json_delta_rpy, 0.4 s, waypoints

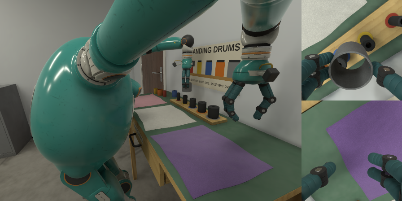R 394 -379 1000, -1 0 -100, -91 42 1, 44, tips 0 -31 145, 12 30 147, -12 30 147. L 499 74 1008, 1 -1 -100, 64 77 0, 49, tips 0 33 145, 12 -33 146, -12 -33 146. Base. Camera 28 -640 1160, 31 91 -28, 94 -33 -5

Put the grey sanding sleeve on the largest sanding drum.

{"right": {"position": {"x": 0.0, "y": -0.1, "z": -0.1}, "thumb": {"thumb_x": 0.0, "thumb_y": 0.4, "thumb_z": -0.1}, "index": {"index_x": 0.0, "index_y": -0.2, "index_z": -0.1}, "middle": {"middle_x": 0.0, "middle_y": 0.1, "middle_z": -0.1}}, "left": {"position": {"x": 11.1, "y": -165.6, "z": -1.1}, "rotation": {"roll": -0.7, "pitch": -0.1, "yaw": 0.0}, "grip": 0.27, "thumb": {"thumb_x": 0.0, "thumb_y": -10.9, "thumb_z": -2.0}, "index": {"index_x": 0.0, "index_y": 8.4, "index_z": -1.2}, "middle": {"middle_x": 0.0, "middle_y": 9.5, "middle_z": -1.7}}}
